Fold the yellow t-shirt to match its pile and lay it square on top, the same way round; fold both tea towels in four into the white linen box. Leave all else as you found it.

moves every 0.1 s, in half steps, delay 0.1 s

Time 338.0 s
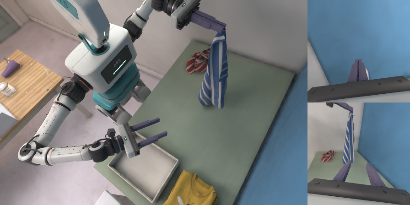C559 R472677322587526542544500410059e338663297 L535614379577517438437500422003e492620493

R509498519501496498497 L480494501500520500500
R509498519501494498497 L477494499500522500500
R511500518501494498500e516494496 L477496499500522500500
R511500518501494498500 L477496499498522500500
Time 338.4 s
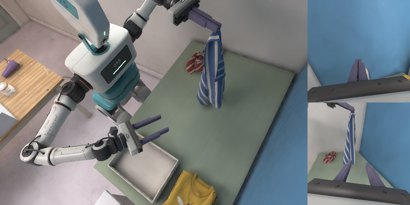C559 R474677326586524546547500412056e341663296 L531613379566517427426500433003e493625499

R509498519501494498500 L478496501500522500500
R509500519502494500500 L478498501500522500500
R508498517502494500500 L479496499500522500500
R511498518500494498497 L479496499500524500500
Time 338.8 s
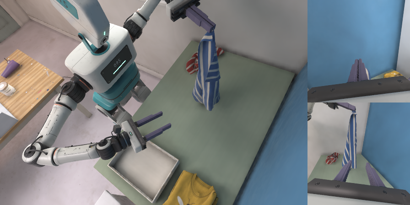C559 R476677330584522550551501414056e344663295 L526612379553517417416500446003e493630504

R511498518500494498500 L477496499500524500500
R511498518501494498500 L477494499500522500500
R509500519501494498496 L477494499500522500500e498510511
R508500517501494498500 L477496499500522500500
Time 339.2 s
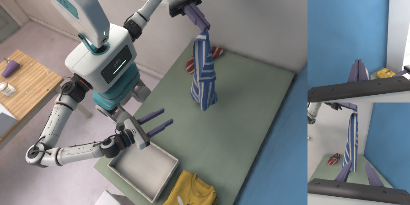C559 R478677334581521554555500417052e348663294 L521611378538517409408500461003e493634507

R508498517501494498500 L478496501500522500500
R509498519501494498500 L478496501500522500500
R511500518501496498500 L477496499500522500500
R508500517501496498497 L479496499500520500500
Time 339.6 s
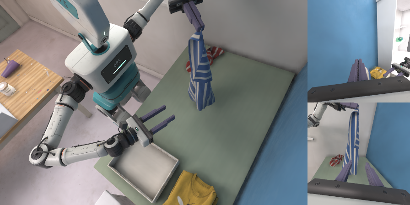C559 R480676338580519558559500419052e352664293 L516611379522517404403500477003e495637508

R508498515501494498497 L481496498500518500500e520526487
R507498513 L479496497500518500500e536544469
R507500511500496500500 L485498496500514500500e544558459
R504500507 L494498501500508500500e536550461
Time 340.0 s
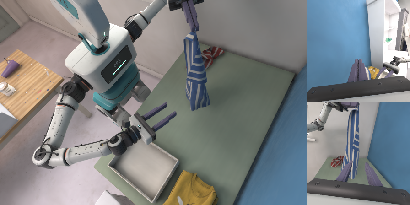C559 R482676341578518561562500421049e355665293 L511610378510518402401500490003e501646502

L501498504e518530481
L499498502498502500500
L498498500
R500500500
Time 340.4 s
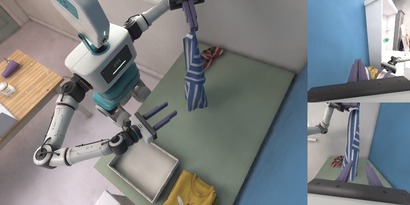C559 R482676341577518561562500421049e355665293 L512610379509517402400500491003e504650500

hold
hold
hold
hold
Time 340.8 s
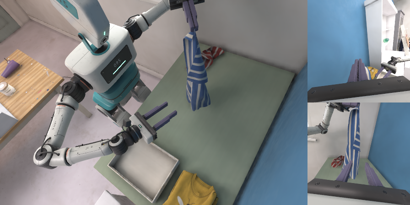C559 R482676341577518561562500421049e355665293 L512610379509517402400500491003e504649500

hold
hold
hold
hold
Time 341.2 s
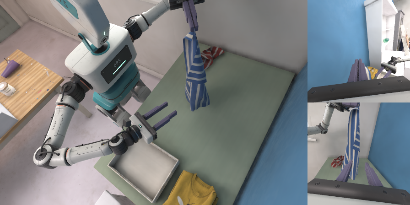C559 R482676341577518561562500421049e355665293 L512610379509517402400500491003e504649500

hold
hold
hold
hold
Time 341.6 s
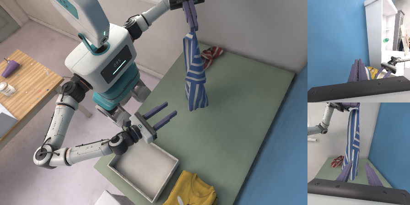C559 R482676341577518561562500421049e355665293 L512610379509517402400500491003e504649500

hold
hold
hold
hold
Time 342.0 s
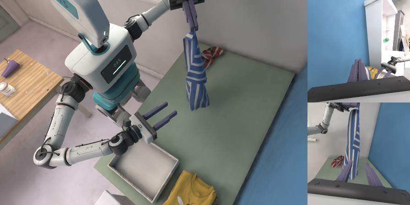C559 R482676341577518561562500421049e355665293 L512610379509517402400500491003e504649500

hold
hold
hold
hold
